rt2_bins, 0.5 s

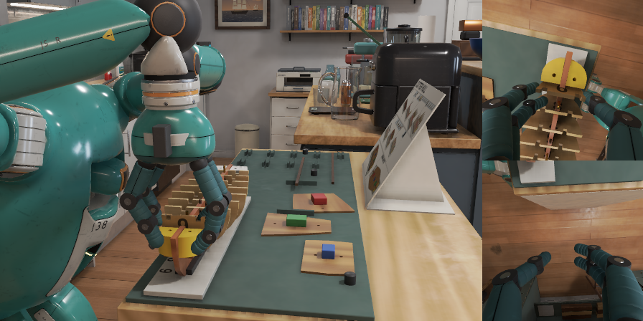R 435 -466 166, 2 1 -100, 100 0 2, 34, tips 0 -26 145, 12 25 146, -12 25 147. L 377 -246 111, 2 0 -100, -99 -15 -2, 57, tips 0 38 146, 12 -42 147, -12 -30 146. Base. Camera 596 -1004 384, -16 96 -23, 99 16 0

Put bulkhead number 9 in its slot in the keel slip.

0 128 128 128 128 128 128 186 128 128 128 128 128 128 128 128 128 128 128 117 128 128 128 164 128 131 128 128 126 128 128 125 128 128 128 128
